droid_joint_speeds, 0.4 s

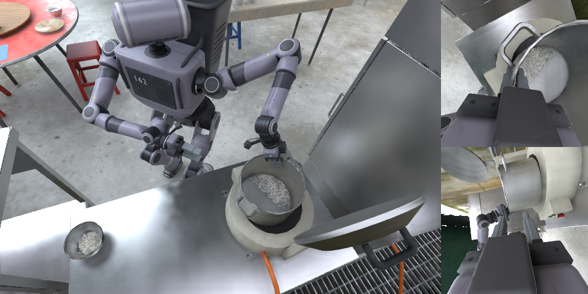R joints 62 -6 -89 91 -137 9 -70, 294 295 247, -4 100 -7, 0 -7 -100, 36. L joints 46 133 -63 129 -99 71 -74, 176 594 231, -4 43 -90, 99 13 2, 11. Torso joints 270. Camera 695 554 974, -54 -22 -82, -42 91 3

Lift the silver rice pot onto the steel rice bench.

[0.00, 0.00, 0.01, 0.00, 0.00, 0.01, 0.00, 0.61, 0.12, 0.11, -0.12, 0.05, -0.04, -0.20, -0.48, 1.00, -0.003]
